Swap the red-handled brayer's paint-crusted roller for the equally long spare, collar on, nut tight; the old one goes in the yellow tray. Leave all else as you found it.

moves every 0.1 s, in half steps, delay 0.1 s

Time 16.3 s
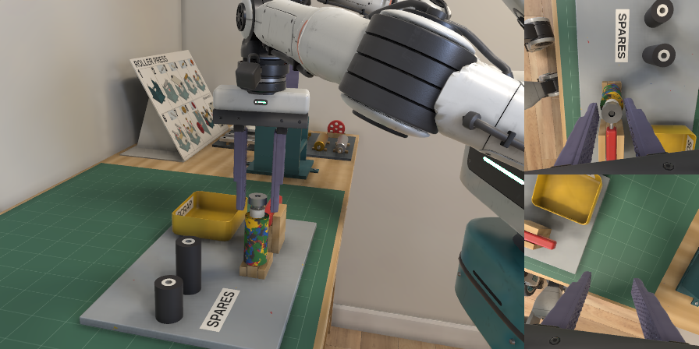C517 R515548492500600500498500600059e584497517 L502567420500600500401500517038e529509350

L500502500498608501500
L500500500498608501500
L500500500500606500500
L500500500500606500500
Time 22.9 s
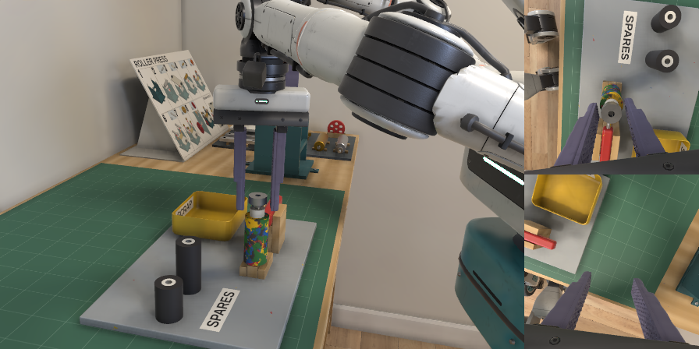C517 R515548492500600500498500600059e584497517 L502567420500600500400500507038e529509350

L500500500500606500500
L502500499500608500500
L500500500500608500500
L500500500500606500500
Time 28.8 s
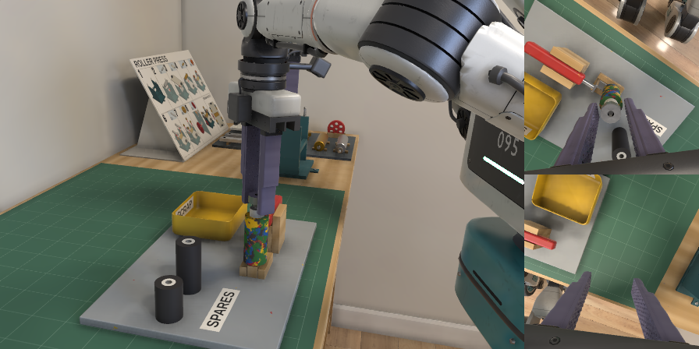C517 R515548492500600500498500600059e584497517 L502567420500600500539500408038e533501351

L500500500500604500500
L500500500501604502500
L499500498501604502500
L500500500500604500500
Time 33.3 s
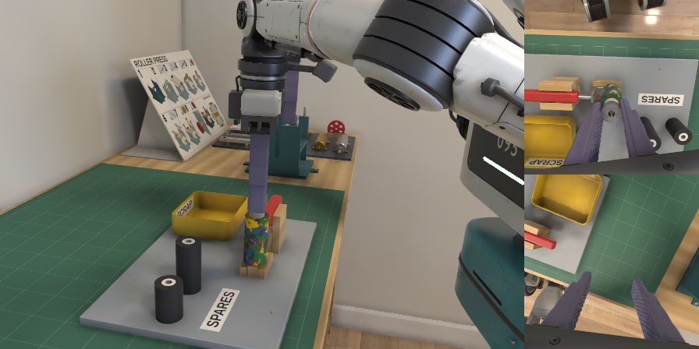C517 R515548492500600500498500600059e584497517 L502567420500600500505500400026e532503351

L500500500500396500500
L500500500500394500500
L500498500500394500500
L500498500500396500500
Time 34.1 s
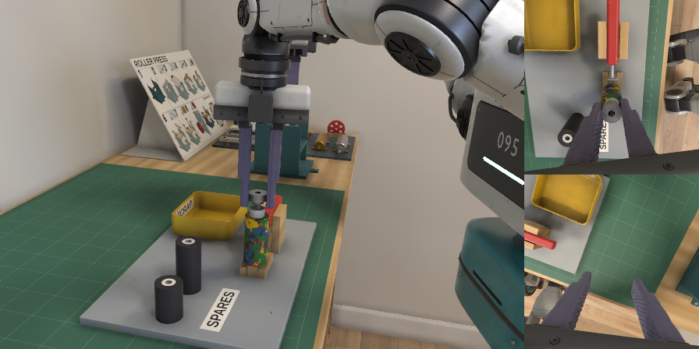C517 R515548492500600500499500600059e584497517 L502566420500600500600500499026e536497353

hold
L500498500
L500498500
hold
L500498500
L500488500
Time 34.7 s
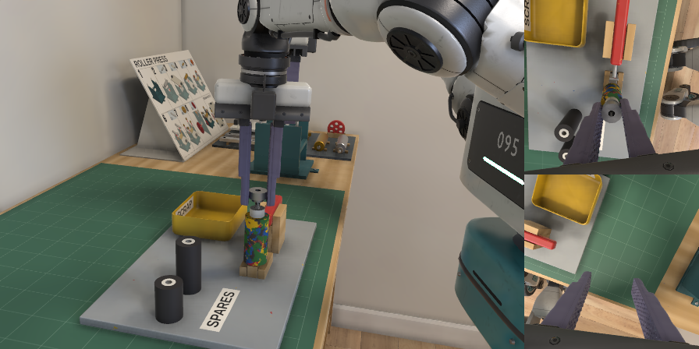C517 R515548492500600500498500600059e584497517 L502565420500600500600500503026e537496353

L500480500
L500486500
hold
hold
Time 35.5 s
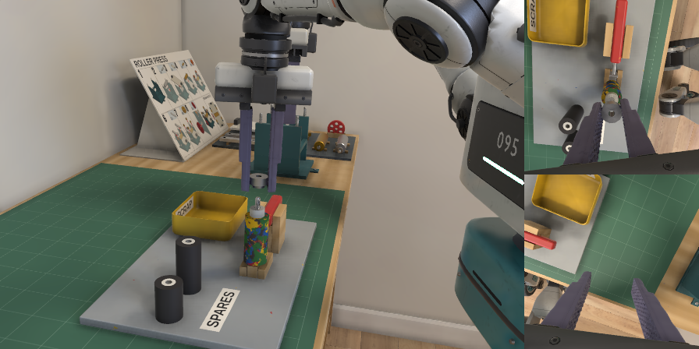C517 R515548492500600500498500600059e584497517 L502558419499600500600501503026e538494353

L484478407
L485488402499500498500
L484494401
L482494401
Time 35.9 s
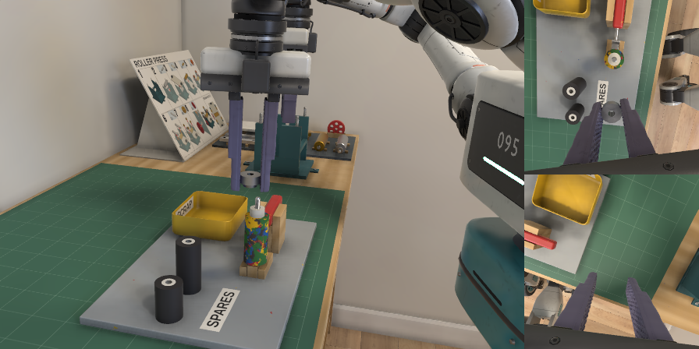C517 R515548492500600500498500600043e584497517 L499553400499600500600501503026e538489336

L482494399
L484494399
L484492401
L484492401
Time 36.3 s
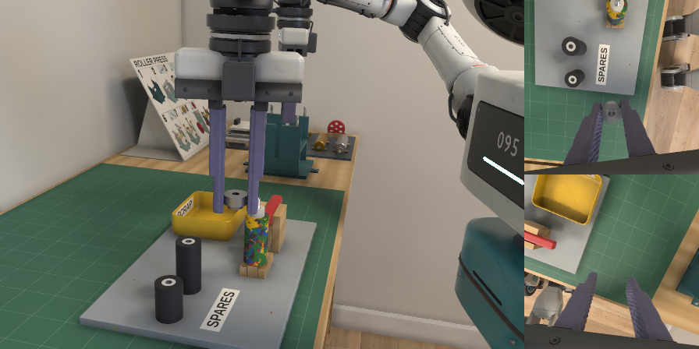C517 R515549492500600500498500600043e584497517 L495552378500600500600500503026e539489317

L483494403
L485494409
L488494429
L493496452
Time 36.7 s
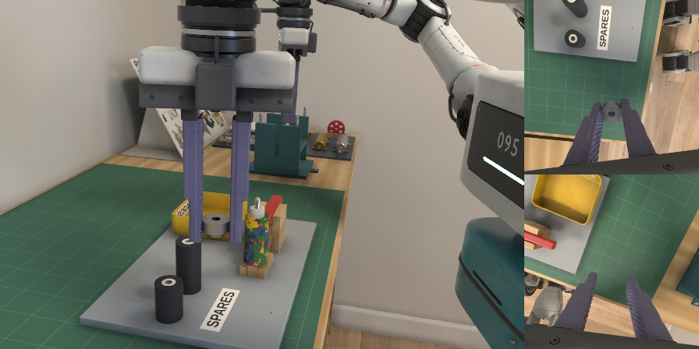C517 R515548492500600500498500600043e584497517 L491551357500600500600500503026e543490303

L495498476
L498500492
hold
hold
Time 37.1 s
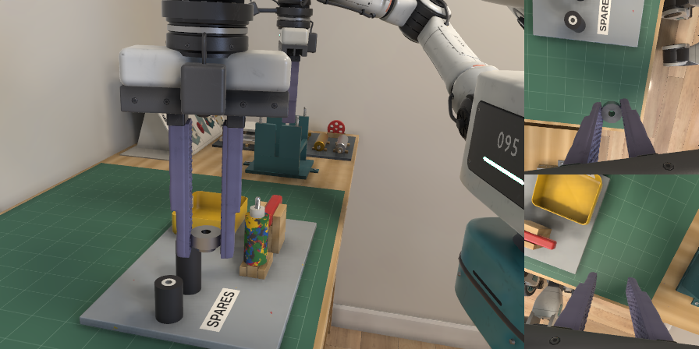C517 R515548492500600500498500600043e584497517 L490550350500600500600500503026e544491299

hold
R498500501
R494502500497500503500
R489506499492500508500
R485508498489500513500e516518514
R479508498486502516500e520518513
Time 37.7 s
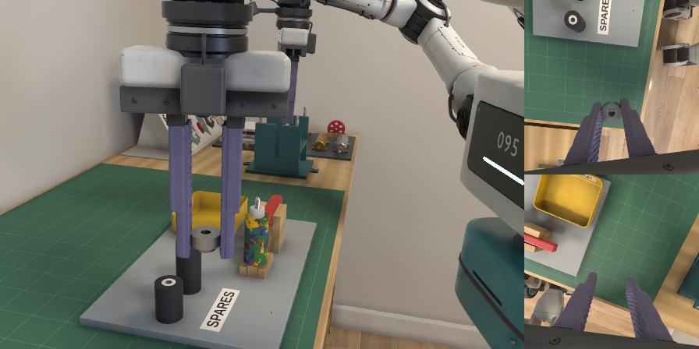C517 R514549492497600497499502600043e585499518 L490550351500600500600500503026e544491299

R471508494483502519500e521528517
R464510491480500524500e522540521
R457508489477500529500e523548523
R451504483474500532500e523554523
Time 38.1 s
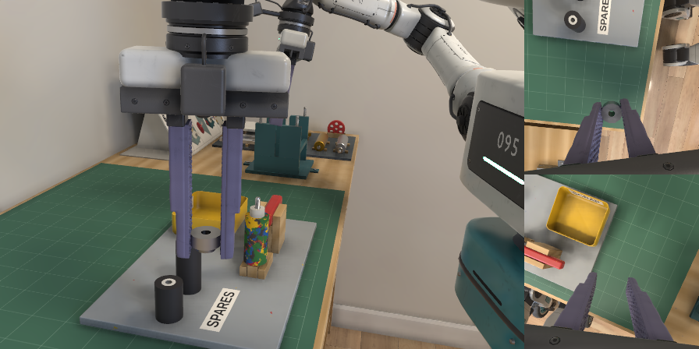C517 R508551491482597485498515599043e589505522 L490550351500600500600500503026e544491299

R448498477472502533500e519562522
R444494472468504534500e514570521
R445490468466504533500e511574518
R449486460463506529500e504578513
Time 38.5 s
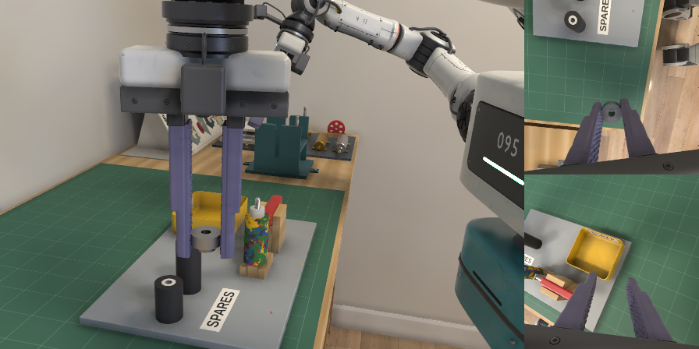C517 R497551486459585466493535593043e593518527 L490550351500600500600500503026e544491299

R455486457460510522500e491580511
R460490453457512510500e480576504
R469496450455512496500e471570500
R479504448456514483500e463562494
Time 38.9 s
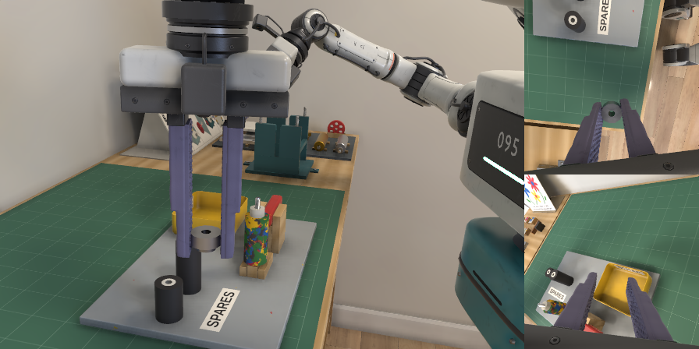C517 R487548477444564446492560580043e592534529 L490550351500600500600500503026e544491299

R488510441456514471500e456554490
R498516434458512460500e448544486
R503516429462508453500e443536483
R507516421468506447500e436526479
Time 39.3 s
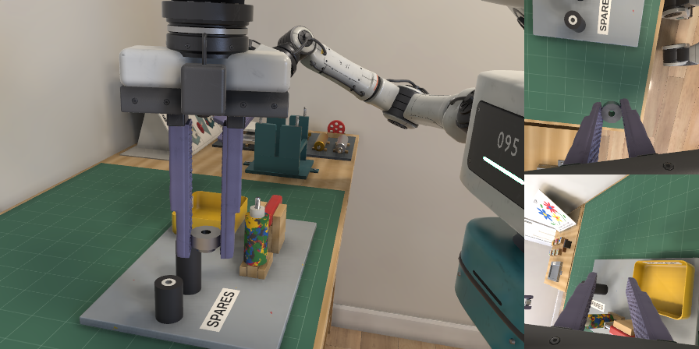C517 R484550464450555432514582556043e583547527 L490550351500600500600500503026e544491299

R509512414474506445500e433518475
R514508411480504445500e430506472
R519504412489504445500e429496470
R521502413497504445500e426482467
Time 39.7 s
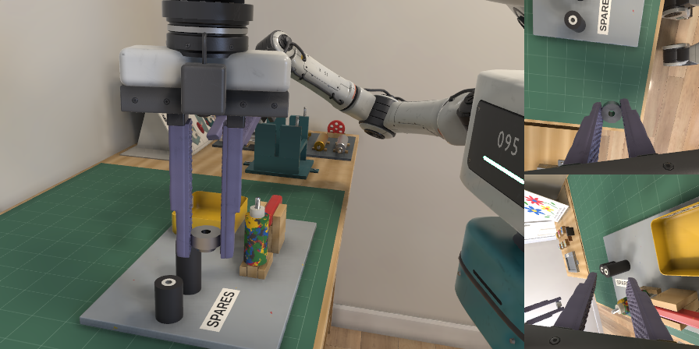C517 R486553446470556423549578538043e568551521 L490550351500600500600500503026e544491299

R524500416504504447500e427476462
R528500423511506451500e430466459
R529500432519510455500e439454461
R529500442523514458500e442448458
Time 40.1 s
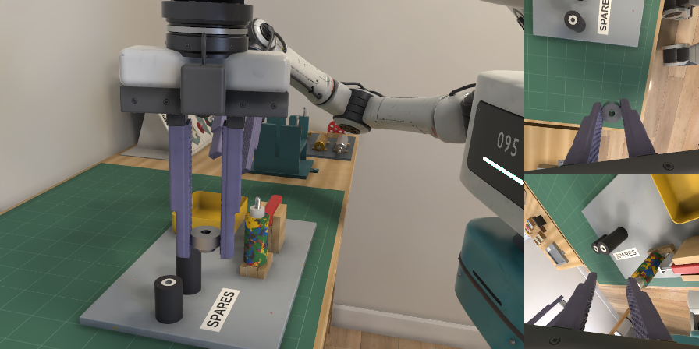C517 R491553427492566425577551537043e552545513 L490550351500600500600500503026e544491299

R528500453529516463500e449444458
R525500464533518468500e456440456
R523500473536522473500e465434458
R520500482538526479500e474430460
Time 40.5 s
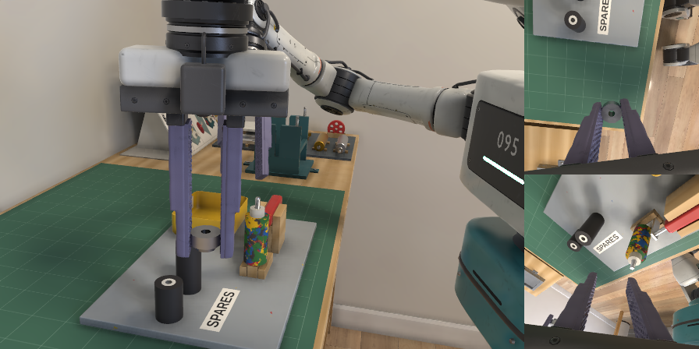C517 R497553416506581441592519535043e541533504 L490550351500600500600500503026e544491299

R516498491537528483500e481434462
R512494499536528488500e485438461
R507494504535528492500e492440463
R505492509532530495500
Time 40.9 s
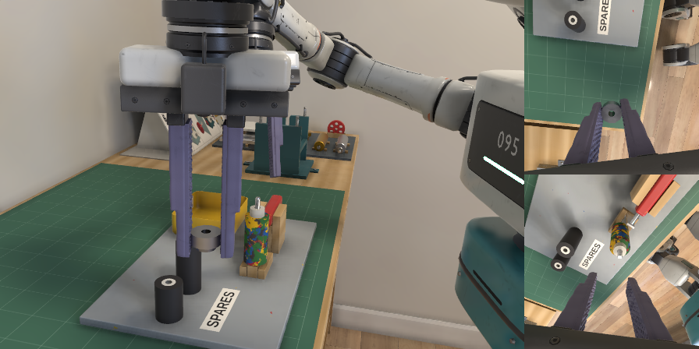C517 R501553414508593465598498517043e536519495 L490550351500600500600500503026e544491299

R503490512529528498500e500448471
R502490514527526501500e505448474
R502490514524524504500e506456476
R499490513519522503500e507466479
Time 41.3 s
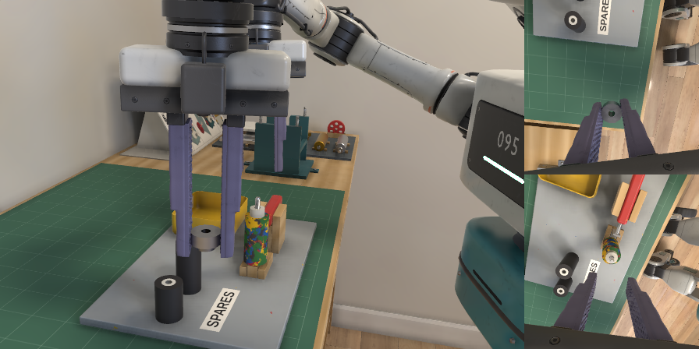C517 R502551417504599486600495495043e536507488 L490550351500600500600500503026e544491299

R499490513516518504500e506472484
R499492511511512503500e505478488
R500496506509508502500
R499498502504506501500
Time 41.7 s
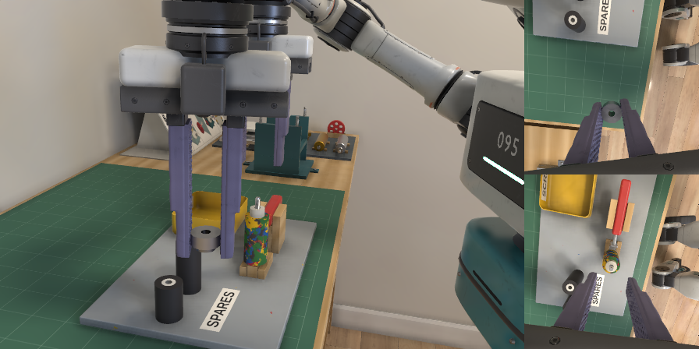C517 R502549419501600498598499481043e537500484 L490550351500600500600500503026e544491299

hold
hold
hold
R502518499
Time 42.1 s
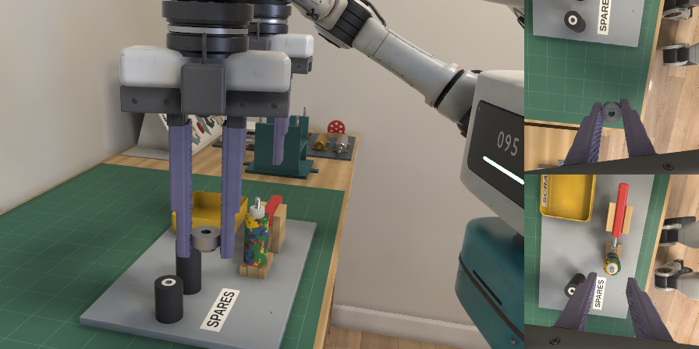C517 R501549420500600500598500478043e537500483 L490550351500600500600500503026e544491299

R502538501
R501558502
R500568500
R502562499
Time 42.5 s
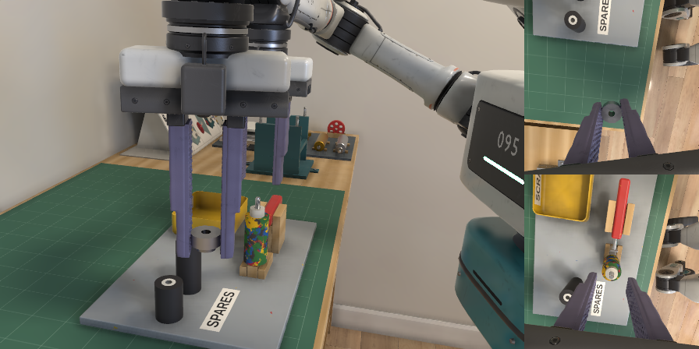C517 R502558420500600500598500478043e536503485 L490550351500600500600500503026e544491299

R500546500
R500532500
R500526500
R500514500
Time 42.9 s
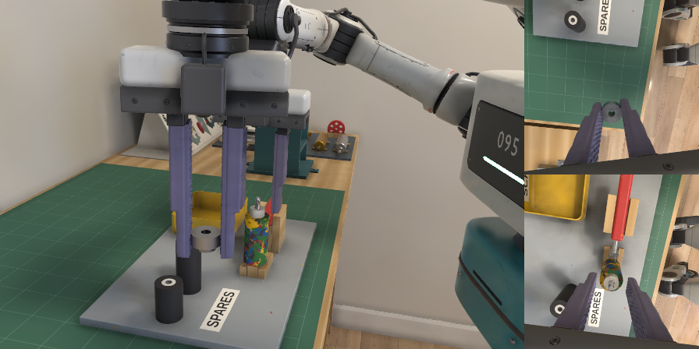C517 R502568420500600500598500478043e535508487 L490550351500600500600500503026e544491299

hold
R500500500
R500500500500500500469
hold
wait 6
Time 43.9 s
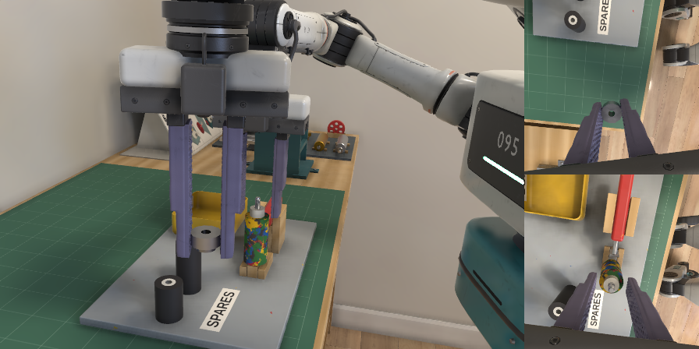C517 R502569420500600500598500478039e535509487 L490550351500600500600500503026e544491299

hold
hold
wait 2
R500490500
R500478500
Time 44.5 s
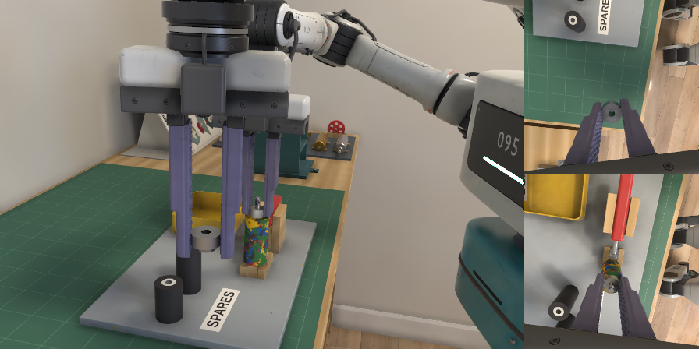C517 R502569420500600500598500478021e535509487 L490550351500600500600500503026e544491299

R500470500
R500470500e507480494
R500472500
R502476499
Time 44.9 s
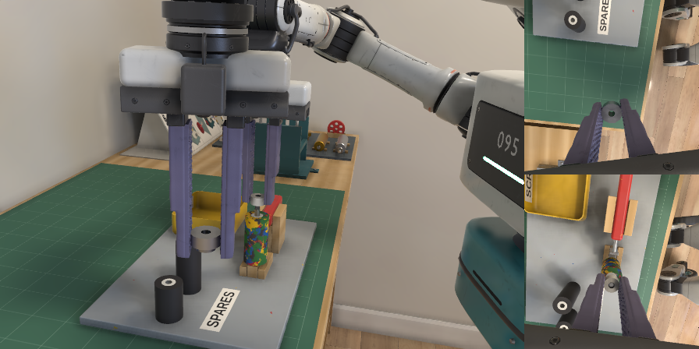C517 R502564420500600500598500478021e535506486 L490550351500600500600500503026e544491299

R500486500
R500496500
hold
hold
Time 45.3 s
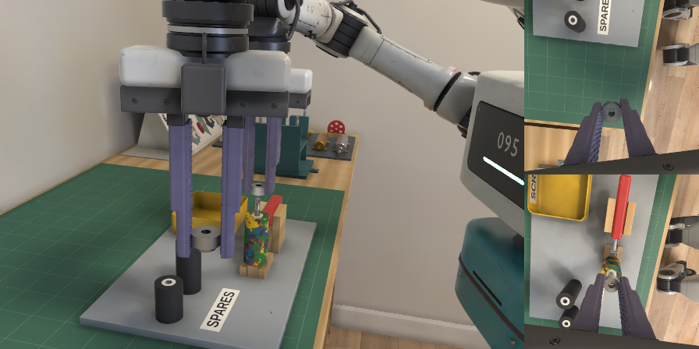C517 R502560420500600500598500478021e536504486 L490550351500600500600500503026e544491299

R498500478
R495500452
R490504426
R488518412
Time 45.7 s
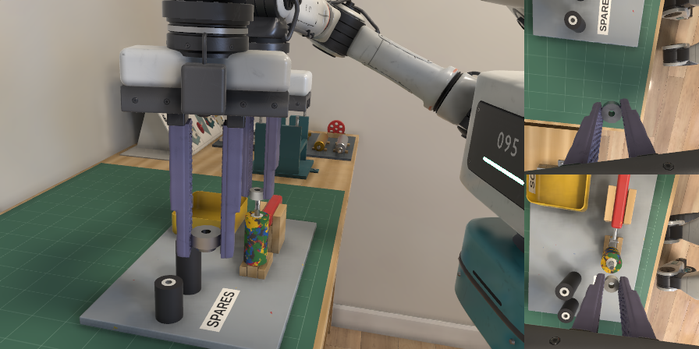C517 R501560413501600500598499478021e534504482 L490550351500600500600500503026e544491299

R491552432
R495586462
R498604486
R499604496e487540504
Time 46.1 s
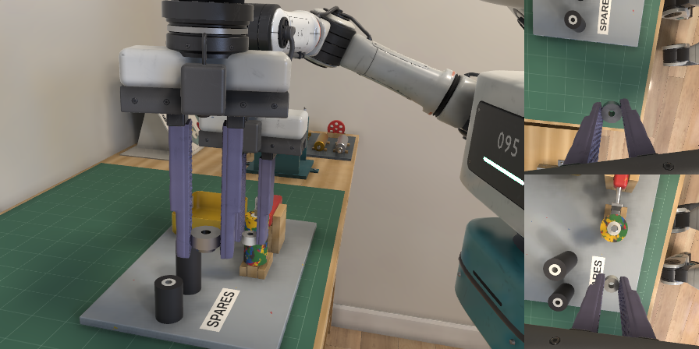C517 R500574400500600500598500478021e528507470 L490550351500600500600500503026e544491299

R500586500
R500562500
R501540502
R501526502500500500523
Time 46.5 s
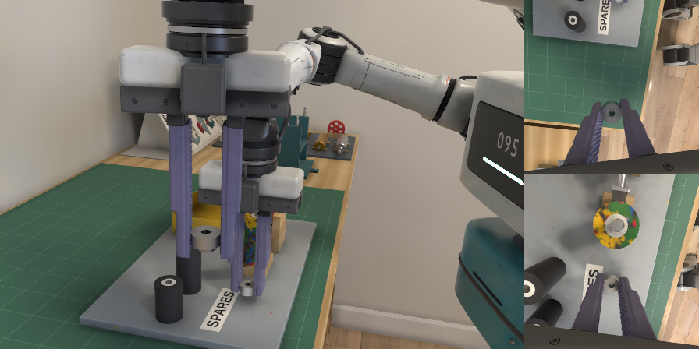C517 R499591400500600500598500479021e525515470 L490550351500600500600500503026e544491299

R500512500
hold
hold
hold
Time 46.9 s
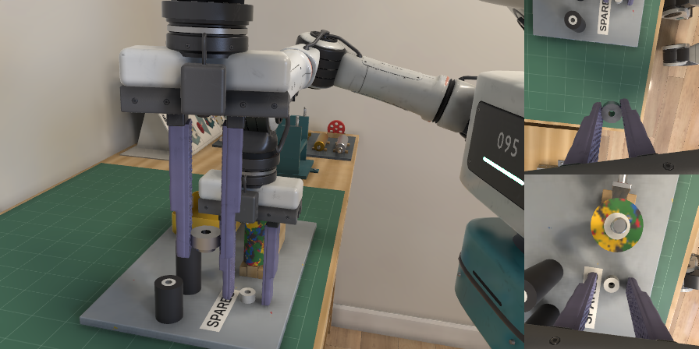C517 R499593400500600500598500479044e525517470 L490550351500600500600500503026e544491299

hold
R500482500
R500462500500500500510
R501438502
R500424506500500500516
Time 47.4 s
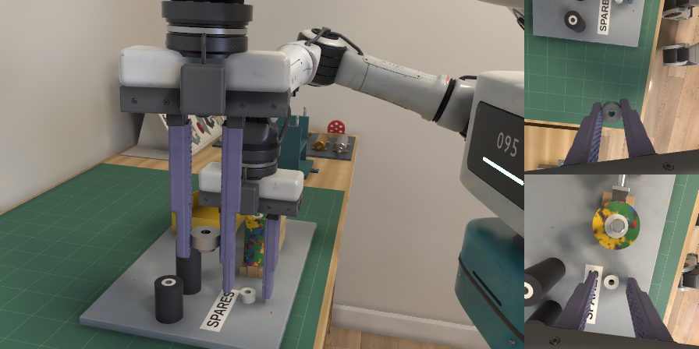C517 R500589400500600500598500479044e526515470 L490550351500600500600500503026e544491299

R499428527
R499446548
R500472550
R501490539
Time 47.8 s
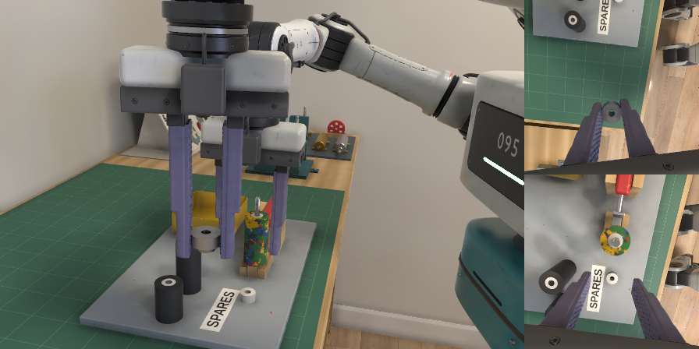C517 R499575406500600500598500478060e529509475 L490550351500600500600500503026e544491299

R502500520
R500500506
hold
hold
R504502513
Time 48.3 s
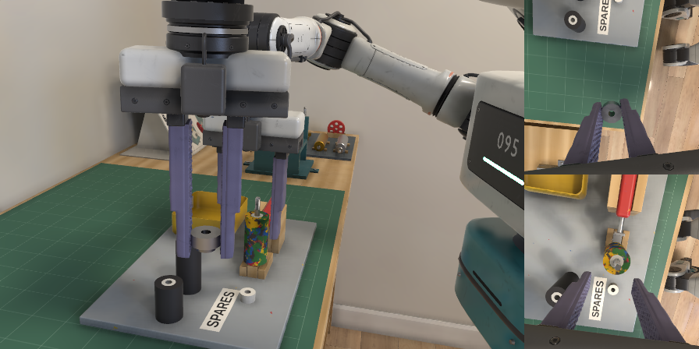C517 R499573411500600500598500479060e531509480 L490550351500600500600500503026e544491299

R508504529
R510508537e516498533
R510510535
R507516523
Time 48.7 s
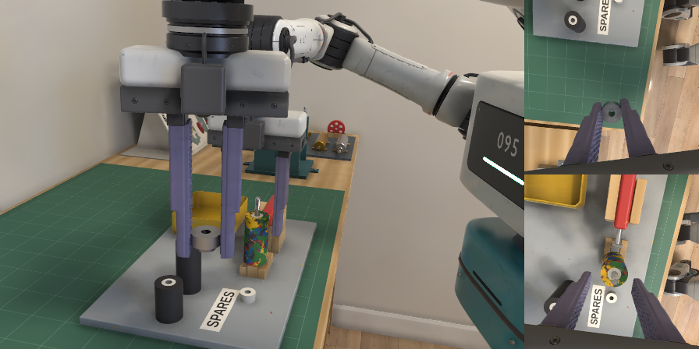C517 R501574416500600500598500479060e533509484 L490550351500600500600500503026e544491299

R503518512
R502512506
R501504502
hold
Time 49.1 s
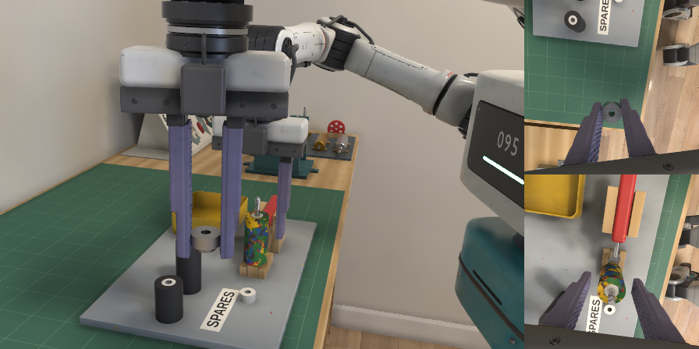C517 R502577420500600500598500479060e534511488 L490550351500600500600500503026e544491299

R500500500500500500465
hold
hold
hold
hold
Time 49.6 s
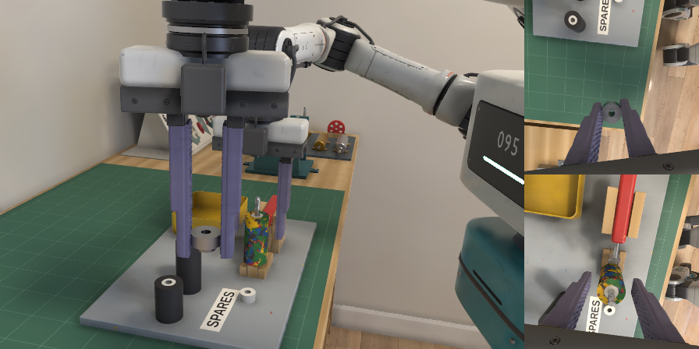C517 R502577420500600500598500479049e534511488 L490550351500600500600500503026e544491299

hold
hold
hold
R500480500
R500456500
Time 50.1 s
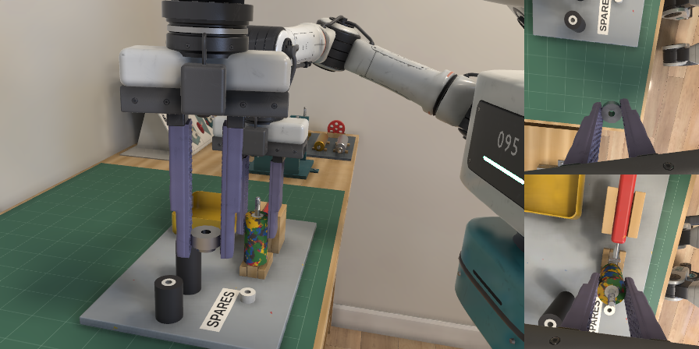C517 R502577420500600500598500479035e534511488 L490550351500600500600500503026e544491299

R499434498
R499424498
R500420500
R500422500
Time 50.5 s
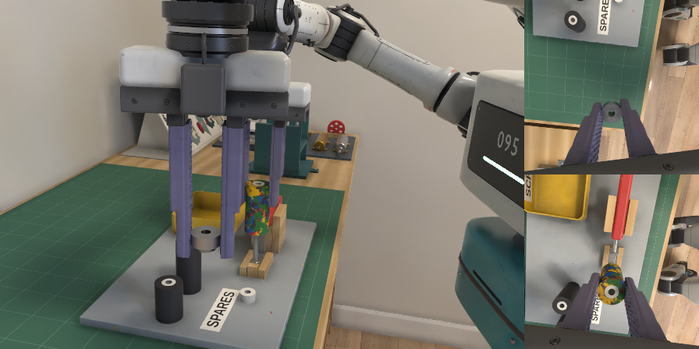C517 R502563420500600500598500479035e535506486 L490550351500600500600500503026e544491299

R500434500
R500452500
R500474500
hold
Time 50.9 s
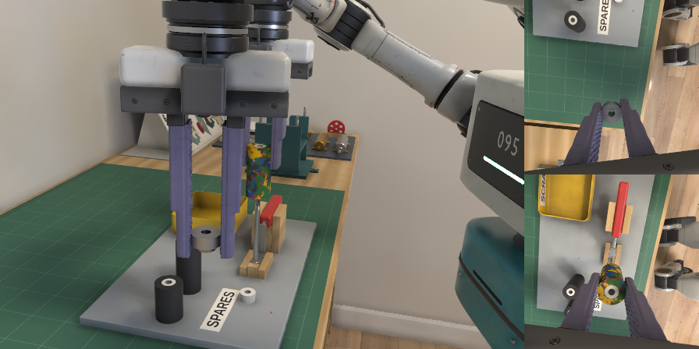C517 R502550420500600500598500479035e537501484 L490550351500600500600500503026e544491299

hold
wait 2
R489500522
R478498546e512500521
R464498570
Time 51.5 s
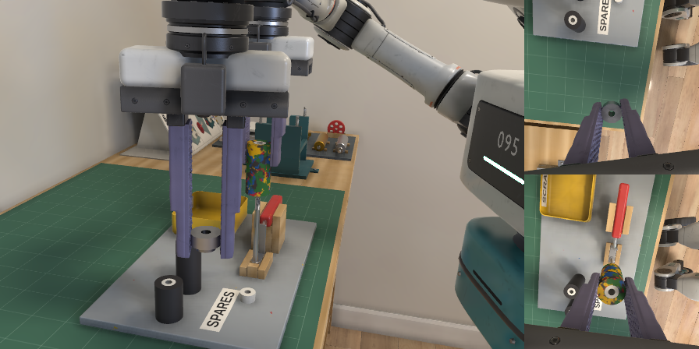C517 R501550421500600500598500479035e537500485 L490550351500600500600500503026e544491299

R454496588
R449500598
R449502600
R451512597
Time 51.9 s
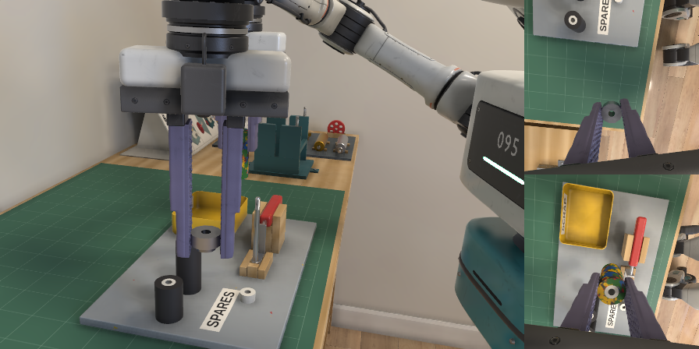C517 R492549439501600499598499479035e540503492 L490550351500600500600500503026e544491299

R455530592502500501500
R464560572
R474578549
R484572525e505526519
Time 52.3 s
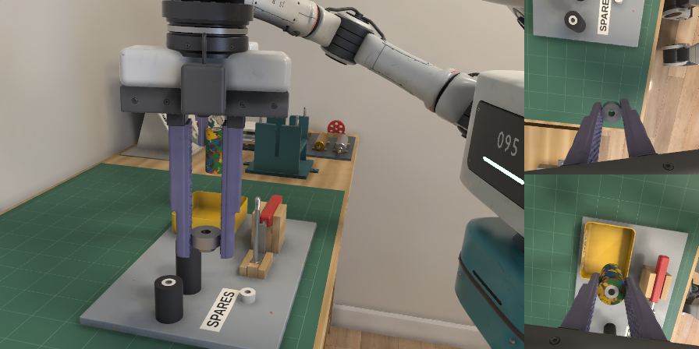C517 R482556458501600500598499479035e542509498 L490550351500600500600500503026e544491299

R494554508
R500528500
hold
hold
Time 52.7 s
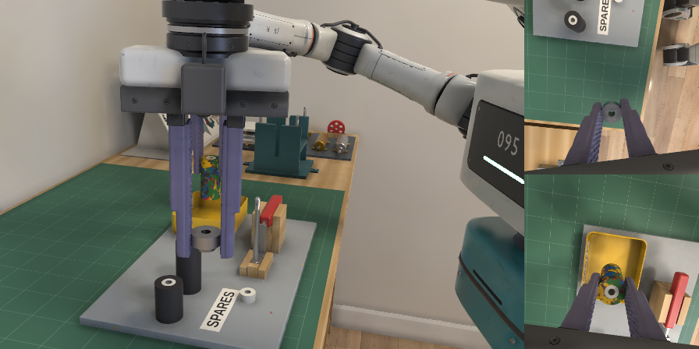C517 R480568462500600500598500479035e543514501 L490550351500600500600500503026e544491299

hold
hold
R500520500
R500542500
R500552500
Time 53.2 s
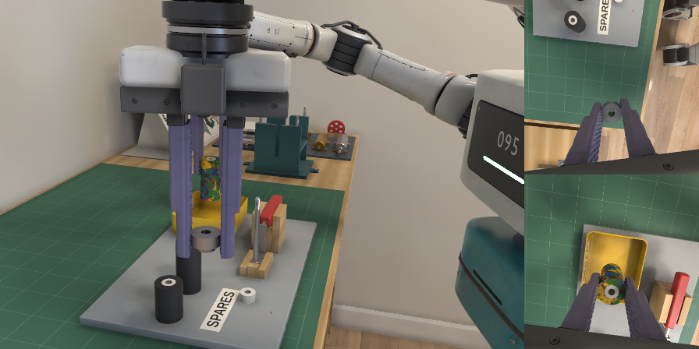C517 R480570461500600500598500479035e543515502 L490550351500600500600500503026e544491299

R500548500
R500538500
R500524500500500500525
R500510500
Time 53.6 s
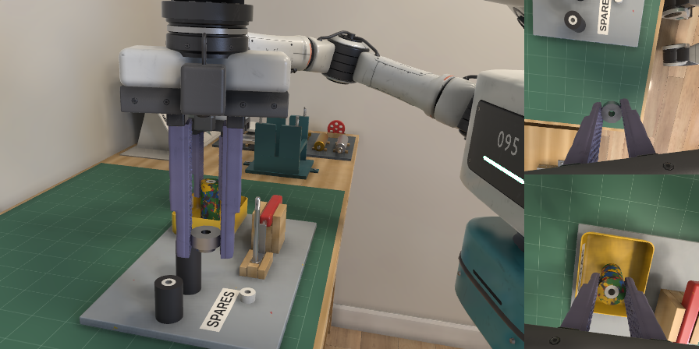C517 R480580462500600500598500479035e542519503 L490550351500600500600500503026e544491299

R500502500
hold
hold
hold
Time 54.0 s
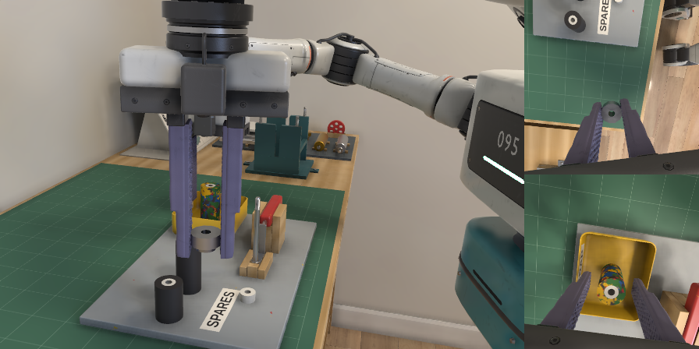C517 R480582462500600500598500479060e542519503 L490550351500600500600500503026e544491299

R500478500
R499456496
R498436480
R499432461
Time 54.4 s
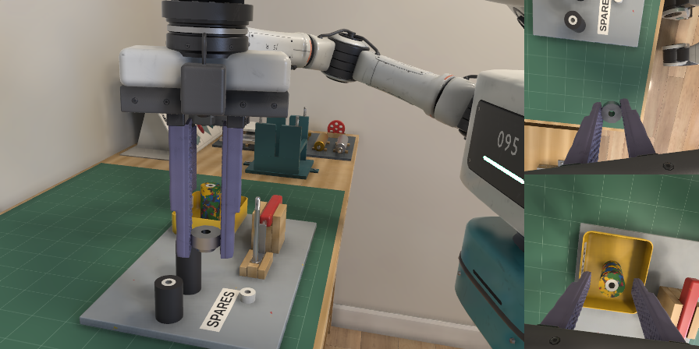C517 R480575461500600500598500479060e542518502 L490550351500600500600500503026e544491299

R497456430e478470458
R496488405500500500500
R495504395
R495506393
